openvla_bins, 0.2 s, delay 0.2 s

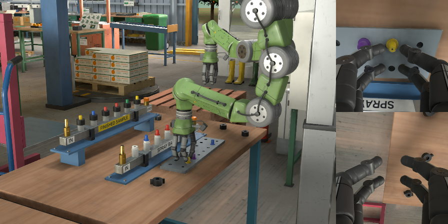R 209 -154 2267, 0 97 26, -35 24 -91, 28, tips 18 -22 147, 18 21 147, -18 21 147, -18 -21 147. L 60 165 1717, 0 97 26, -46 23 -86, 21, tips 18 19 146, 18 -18 146, -18 -18 146, -18 19 146. Base. Camera 633, 0 -97 -26

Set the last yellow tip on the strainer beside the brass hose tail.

128 128 128 128 128 128 56 128 128 128 128 128 128 128 128 128 128 128 128 128 128 128 128 128 128 17 128 126 128 128 130 128 128 130 128 128 125 128 128 128 128
